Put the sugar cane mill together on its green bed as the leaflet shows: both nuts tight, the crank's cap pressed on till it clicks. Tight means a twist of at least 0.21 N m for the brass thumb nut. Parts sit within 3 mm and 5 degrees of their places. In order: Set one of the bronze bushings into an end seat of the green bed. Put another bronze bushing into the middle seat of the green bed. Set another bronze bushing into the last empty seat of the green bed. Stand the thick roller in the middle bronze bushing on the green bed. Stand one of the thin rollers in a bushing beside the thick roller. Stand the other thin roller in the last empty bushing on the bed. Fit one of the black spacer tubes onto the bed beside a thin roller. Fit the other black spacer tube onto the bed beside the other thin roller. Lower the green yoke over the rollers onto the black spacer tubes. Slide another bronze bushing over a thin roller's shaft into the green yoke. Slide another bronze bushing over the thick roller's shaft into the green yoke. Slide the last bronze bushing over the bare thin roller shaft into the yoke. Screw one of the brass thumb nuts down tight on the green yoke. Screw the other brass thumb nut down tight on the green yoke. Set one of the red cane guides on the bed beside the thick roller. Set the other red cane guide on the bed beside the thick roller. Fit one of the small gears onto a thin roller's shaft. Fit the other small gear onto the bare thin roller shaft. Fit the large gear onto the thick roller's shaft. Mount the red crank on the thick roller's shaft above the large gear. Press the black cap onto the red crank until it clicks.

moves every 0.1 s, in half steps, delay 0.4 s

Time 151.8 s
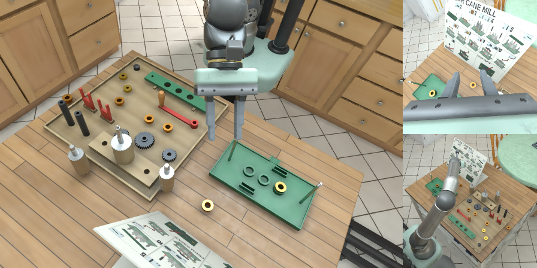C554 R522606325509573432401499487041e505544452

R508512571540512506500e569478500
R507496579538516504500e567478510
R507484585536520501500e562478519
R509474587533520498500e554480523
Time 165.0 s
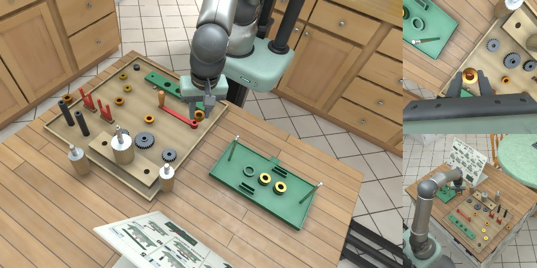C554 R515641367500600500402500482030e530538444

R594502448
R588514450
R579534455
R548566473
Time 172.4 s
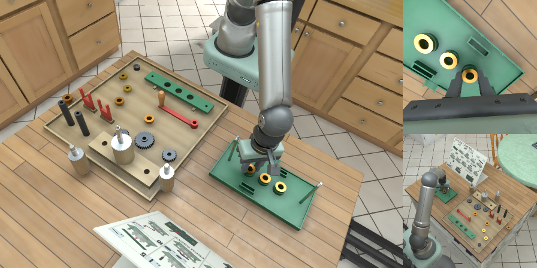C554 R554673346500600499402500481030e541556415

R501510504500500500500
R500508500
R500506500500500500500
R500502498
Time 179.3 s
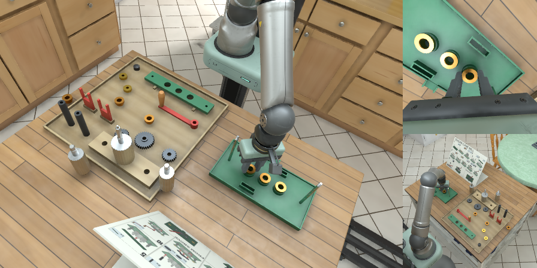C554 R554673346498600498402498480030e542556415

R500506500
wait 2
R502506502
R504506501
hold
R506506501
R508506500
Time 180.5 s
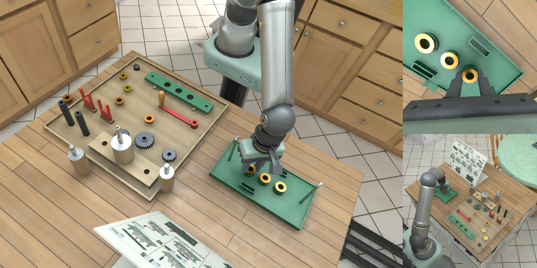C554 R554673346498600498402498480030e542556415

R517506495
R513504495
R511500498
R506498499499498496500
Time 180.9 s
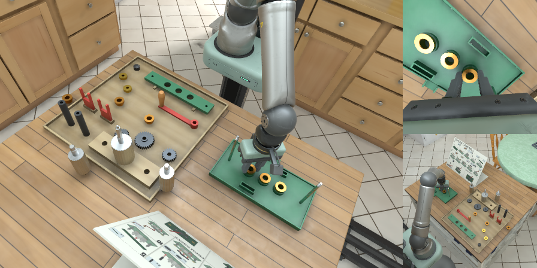C554 R554673346497600499402497480030e543556415

R502500500
R500502502498498498500
R500506500
R502508500
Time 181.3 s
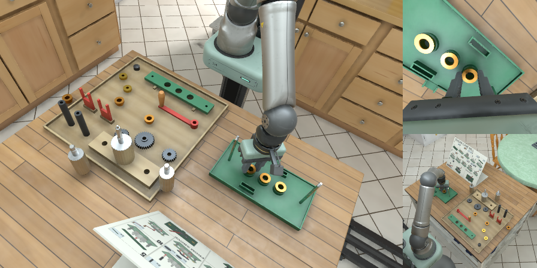C554 R554673346497600499402497480030e543556415

hold
R500506500
hold
R498506502
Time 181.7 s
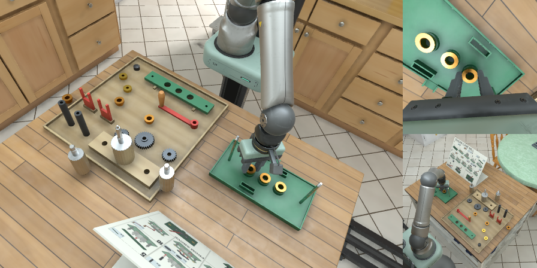C554 R554673346499600498402498479030e542556415

hold
R498506500
R498506498
hold
R497506495
hold
R495506493
R496506491
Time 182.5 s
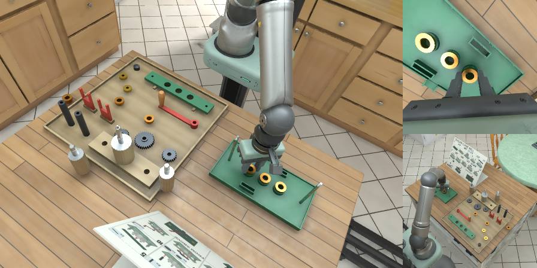C554 R554673346499600498402499479030e541556415

R494506491
R492506490
R493504493
R495504495498500502500
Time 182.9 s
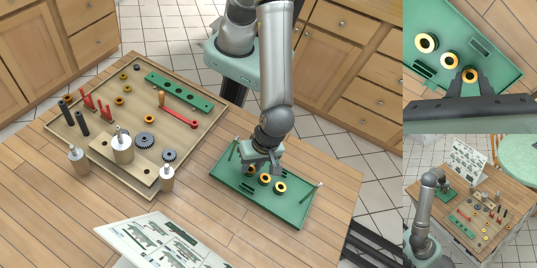C554 R554673345499600499402499478030e541556414

R496500499
R498498502498498502500
R499498504
R499502504
R500506502
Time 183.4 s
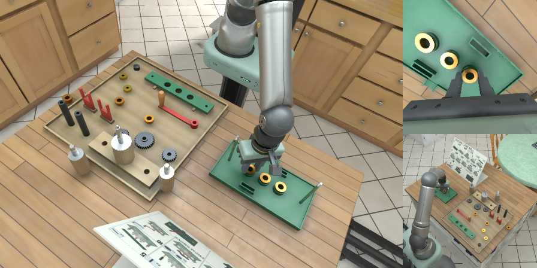C554 R554673345499600499402499478030e541556414

R500508502
hold
R500508502
hold
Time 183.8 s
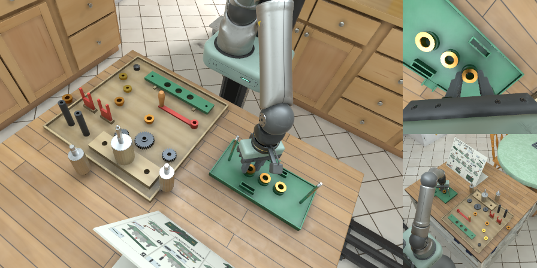C554 R554673346499600497403498477030e541556415

hold
R500500500500500500500
hold
hold
hold
R500500500500500500510
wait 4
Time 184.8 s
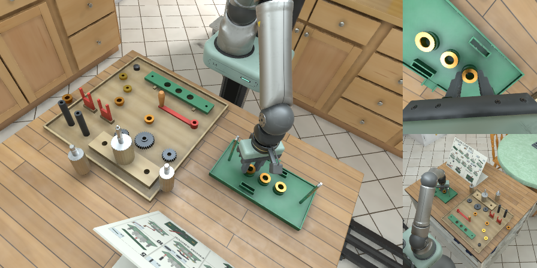C554 R554673346499600497403498477032e541556415

hold
R489476502502500500500
R477448502
R463426503
R451414502
R444408503
R444408503
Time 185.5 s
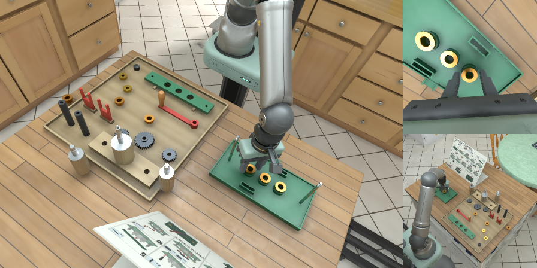C554 R553671346499600498403498477040e541555416

R445408501
R443412501502500500500
R430430502
R413450505
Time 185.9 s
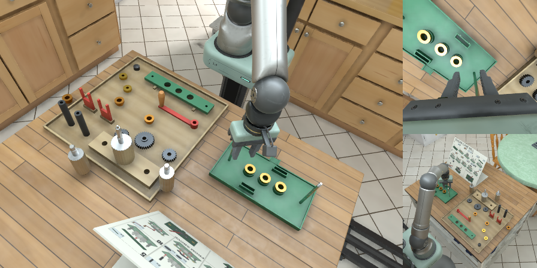C554 R543652346499600498403498477040e537548425

R401474507
R395492505
R393502505502500500500
R393502505
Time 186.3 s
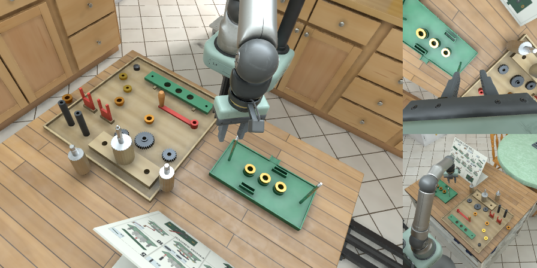C554 R529634347499600498403499477040e533543432

R393500505
R391500505
R391500505502500498500
R395500505
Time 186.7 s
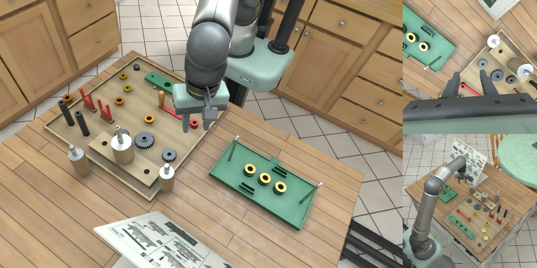C554 R507630348499600499403499477040e526545433

R399504506
R411508507
R438520504
R467528502
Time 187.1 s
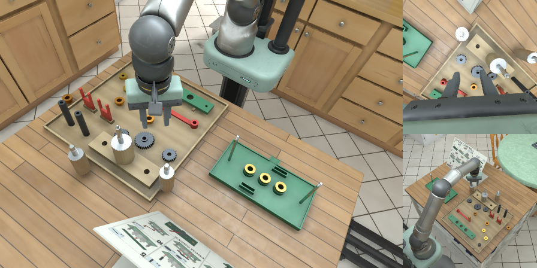C554 R483630349500600500403500477040e516550431

R488520500
hold
hold
hold
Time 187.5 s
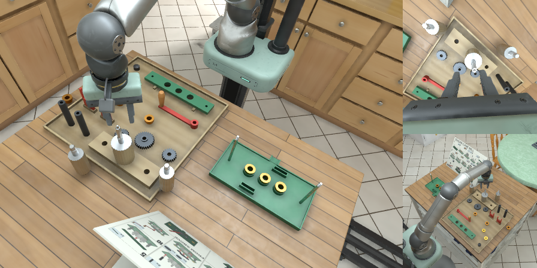C554 R464632351500600501403500477040e507557428

R498522500500502500486
R498544500
R498554500500500500500
R500552500
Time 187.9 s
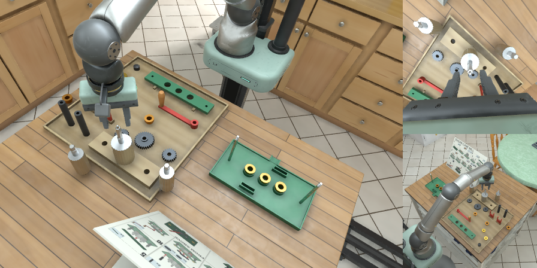C554 R462635351500600501403500477040e506558428

R500546500
R500540500
R500530500
R500522500
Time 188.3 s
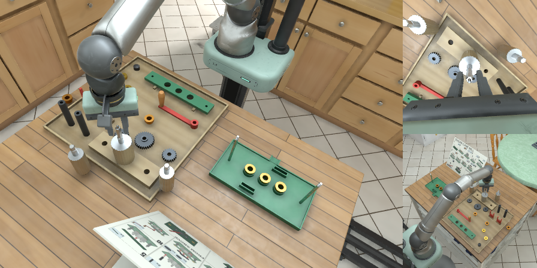C554 R462644351500600501403500478026e504560427

hold
R500502500
hold
hold
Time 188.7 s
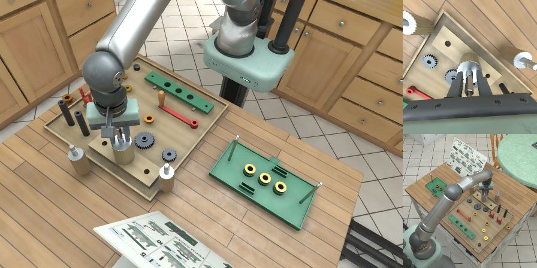C554 R462652351500600500403500478026e503562425

R500500500500500500474
hold
hold
hold
hold
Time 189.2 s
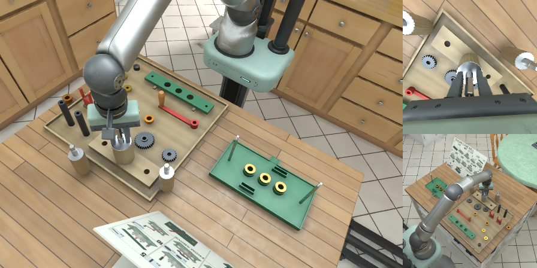C554 R462653351500600500403500478025e503563425

hold
R500472500
R506446499
R538432495
R575436491
R598458487
R600478488
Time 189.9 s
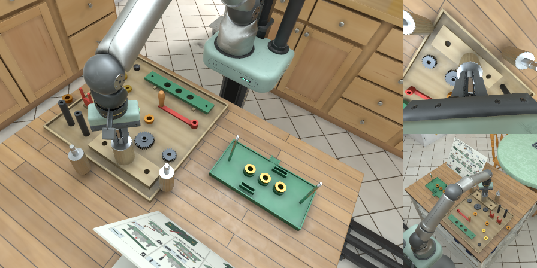C554 R462652351500600501403500478015e503562425

R602490490
R604490488500502500500
R606488489
R602488488
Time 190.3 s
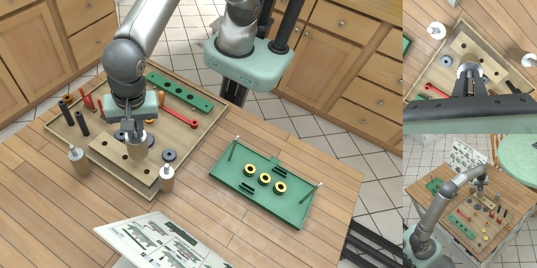C554 R475642349499600501403500478015e511555427

R600490490
R602490490
R602490488
R602490488
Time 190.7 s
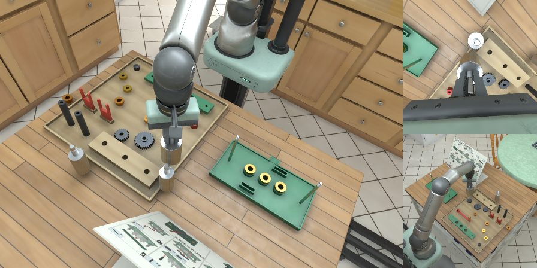C554 R498642346499600501402500479015e521550427

R602490490
R602490490500502500500
R602490490
R600490490
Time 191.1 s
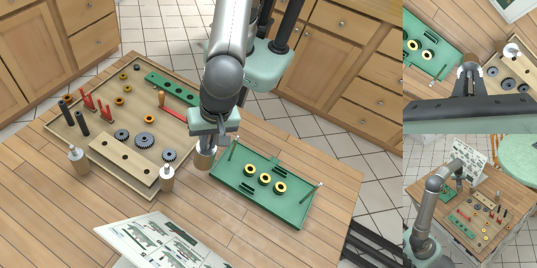C554 R521642343499600501402500479015e530548426

R594490490
R586494491
R562500494
R541502498
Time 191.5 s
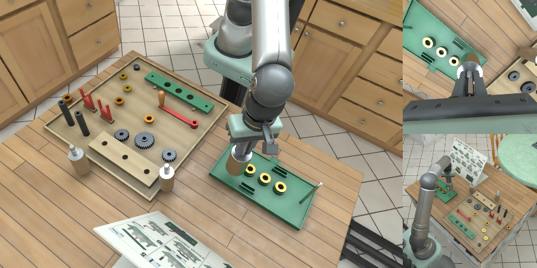C554 R543642341499600501402500480015e538548424

R516498499
hold
R500490502
R500490502
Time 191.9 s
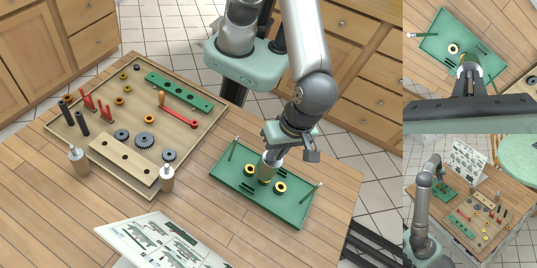C554 R562643339499600501402500479015e546550421

hold
hold
R500492502
R501496504498500498500
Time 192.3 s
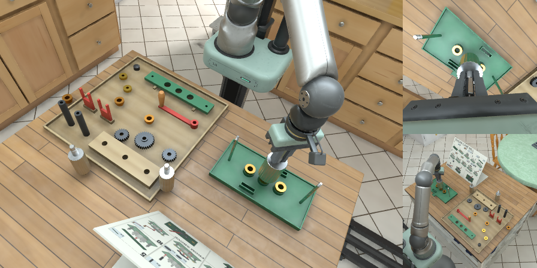C554 R564644338499600501402500480015e547551420

R501498504
R499498504
R500498502
R500500502
R500500500
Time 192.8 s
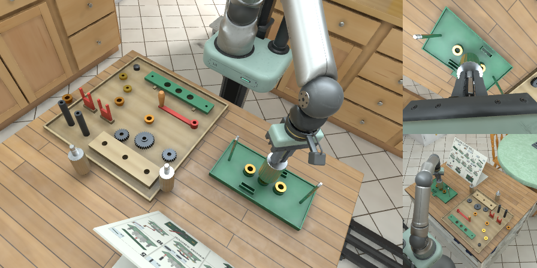C554 R564645339500600501402500479015e546551420

R500498500
R500498500
R500498502
R500500502
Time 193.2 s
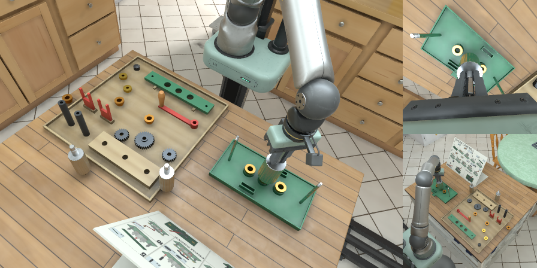C554 R564647339500600500402501479015e546551420

R500498502
R500498502
R500498500
R500498500
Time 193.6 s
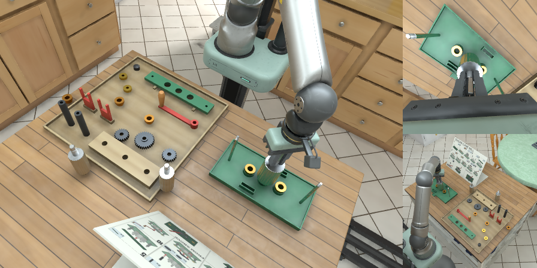C554 R564649339500600501402500479015e546552419

hold
hold
R500490500500500500500
hold
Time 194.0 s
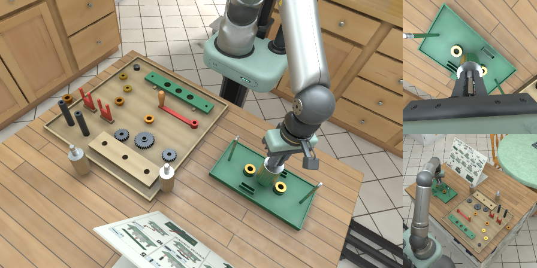C554 R564651339500600500402500479015e546552418

hold
hold
R500500502500500500512
hold
hold
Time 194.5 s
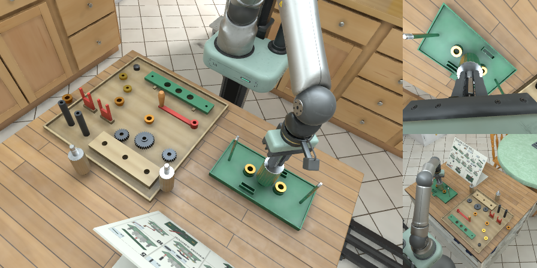C554 R564651339500600501402500480015e546553418

R500502500
hold
hold
R500474500
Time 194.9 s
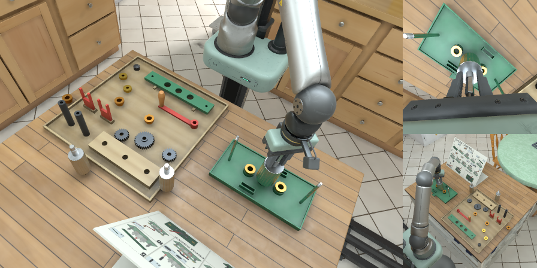C554 R564650339500600500402500480027e546552418

R500444502
R498416502498500500500
R488406498
R452428494
R416464491
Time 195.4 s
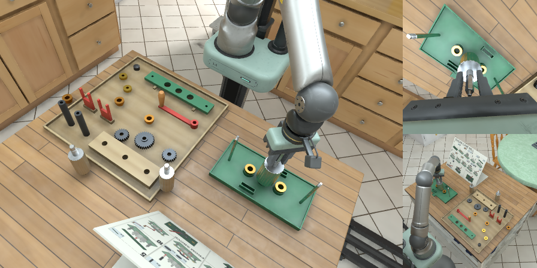C554 R564647339500600501402500479027e546552419

R396488487
R395496487
R393500487
R392502488
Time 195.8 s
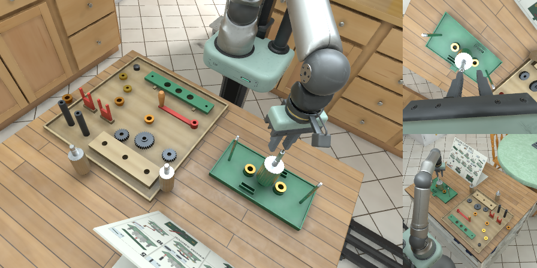C554 R560631338500600500402500479027e545547424

R392500488
R393502487
R395512487
R396524487
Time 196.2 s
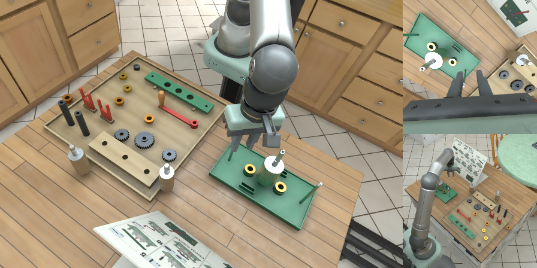C554 R533629335500600500402500479027e536549424

R406534489
R418540492
R444540493
R470538496500500502500
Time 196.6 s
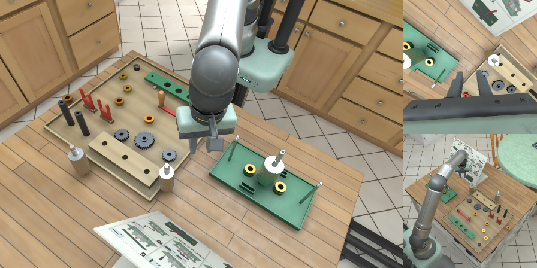C554 R510631333501600500402501479027e527554421

R488522498
hold
R500500500
hold
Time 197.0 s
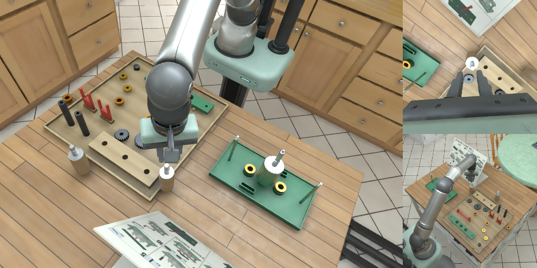C554 R495639331500600500402500479027e519561416

R500504500
R500524502
R500546502
R500552500
R500546500
